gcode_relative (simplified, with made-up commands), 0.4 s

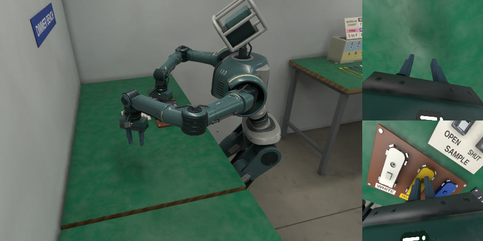R 426 -123 840, 0 -1 -100, 87 -49 1, 11. L 508 276 894, 1 0 -100, 96 -29 1, 44. Base. Camera 282 1245 1560, 3 -86 -50, -100 -2 -2

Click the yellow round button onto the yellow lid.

T1 G91 G1 X-2.9 Y-2.1 Z-1.1 A0.0 B0.0 C0.0 S8.0
M100 (base) 0.1 0.3 0.1
